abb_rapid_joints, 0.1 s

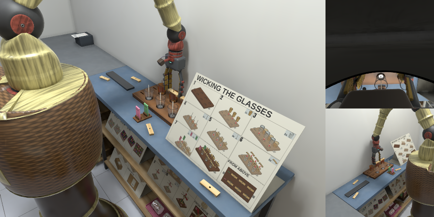R joints 18 32 40 81 1 27 -3, 576 -175 85, 0 0 -100, -27 -96 -1, 81. Torso joints 363. Camera -273 -730 666, 66 49 -57, 60 -80 1
MoveAbsJ [18.0,31.7,40.0,81.4,0.8,26.7,-3.2], vmax, fine, tool0;
g_MoveTo 81.5;
Set_torso [362.8];

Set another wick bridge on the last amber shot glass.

MoveAbsJ [18.0,30.8,39.8,81.9,0.8,27.3,-3.1], vmax, fine, tool0;
